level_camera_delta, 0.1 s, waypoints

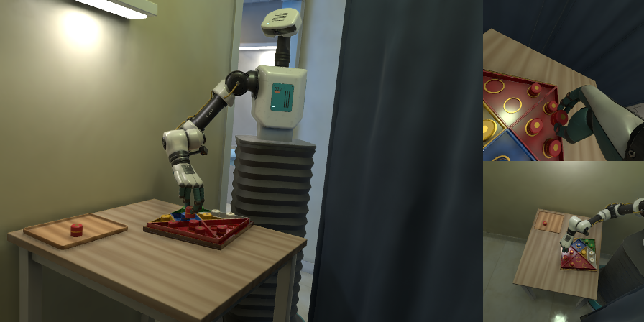R -130 312 1091, 0 100 0, 62 0 -78, 25, tips 15 26 124, 24 65 125, 7 66 125, -10 42 57, -22 42 51. Base. Camera 1206, 1 14 99, 100 -9 0

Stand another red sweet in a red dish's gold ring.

R560510550500519500486t501512497i499493498m499496498r501499501l501499500 B500501500
